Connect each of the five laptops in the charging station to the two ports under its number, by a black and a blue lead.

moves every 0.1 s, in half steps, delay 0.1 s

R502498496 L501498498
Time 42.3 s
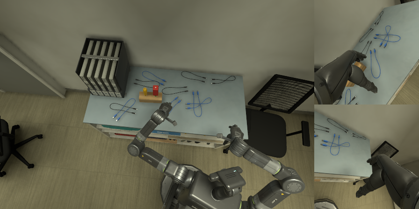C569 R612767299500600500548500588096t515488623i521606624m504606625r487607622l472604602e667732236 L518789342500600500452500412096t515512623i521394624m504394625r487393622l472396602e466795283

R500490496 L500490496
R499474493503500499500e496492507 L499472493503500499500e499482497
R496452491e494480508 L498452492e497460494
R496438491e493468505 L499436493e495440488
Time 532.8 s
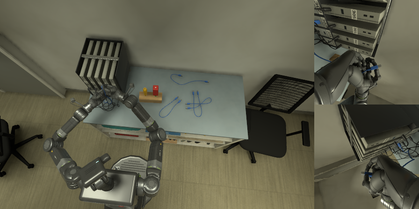C569 R409750375411456510472571565000t517536606i520556610m506544561r490542555l478542551e502795302 L413757372579448532493440420012t517472607i518435606m506456574r490460566l479461560e323798286

Lt501498500i500503502
Lt501498500i500498502
Lt500498500i499497502
Lt500497500
Lt500497500
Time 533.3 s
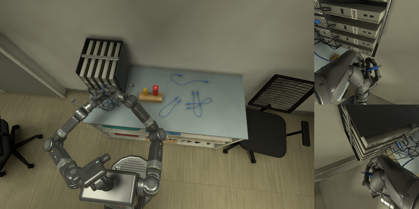C569 R409750375411456510472571565000t517536606i520556610m506544561r490542555l478542551e502795302 L413756372579448532493440420006t518466607i518434605m506456574r490460566l479461560e323798286

Lt500497500i499497503
Lt500497500
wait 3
Lt500499500
Lt500503499
Lt500500498i500501501m500500499r500499499l500500499
Lt500501500i499497503m500500501r500499500
Lt500498501
Lt500498501m500500501r500500501l501500500
hold
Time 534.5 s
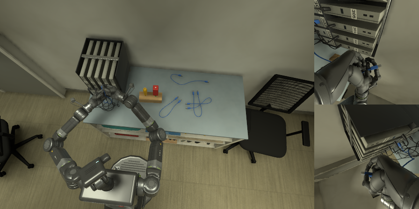C569 R409750375411456510472571565000t517536606i520556610m506544561r490542555l478542551e501795302 L413756372579448532493440420004t518464607i518433604m506457575r490460566l479461559e323798286

Li499497503
hold
Lt500502499i499499503
Lt500498497i500503501m500500497r500500497l500500498
Lt501493495i501507499
Lt501492495i501508499m500500497l500500497
Lt501493497m500500497r500500497l501500497
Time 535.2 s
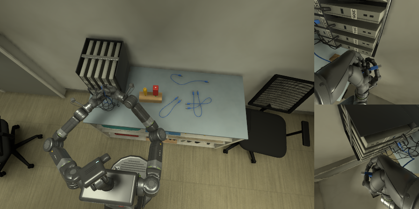C569 R408750375411456510472571565000t517536606i520556610m506544561r490542555l478542551e501795302 L413757372579448532492440420000t518461603i518436603m506457572r491460564l479461557e323798287

Lm500500497
Lt500506502i499497504m500500503r499500503l500500503
Lt500501501i500501503m500500502r499500502l500500503
Lt500504502i499497504m500500504r500500504l500500504
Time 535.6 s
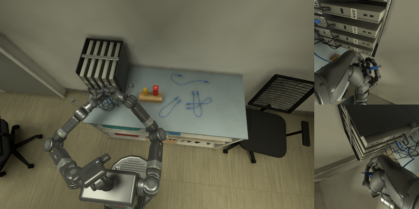C569 R409750375411456510472571565000t517536606i520556610m506544560r490542555l478542551e501795302 L413757372579448531492440420001t518463604i518436604m506457572r490460565l479461558e323798286

Lt500498499i500502502m500499500r500500499l500499500
Lt501493497i501506500m500500497r500500497l500500498
Lt501491496i501508499r500500497
Lt501493497m500500497r500500497l501500498
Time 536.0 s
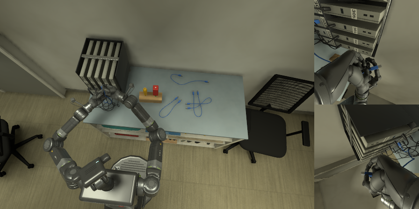C569 R408750375411456510472571565000t517536606i520556610m506544560r490542555l478542551e501795302 L413757372579448532492440420000t519456602i519439603m506457570r490460562l479461557e323798286

Li500506500m500500497r500500497l501499498
Lt499505505i499494505m500500505r500500504l500500503
Lt499509504i499497504
Lt499503502i500502503m500500503r500500503l500501502
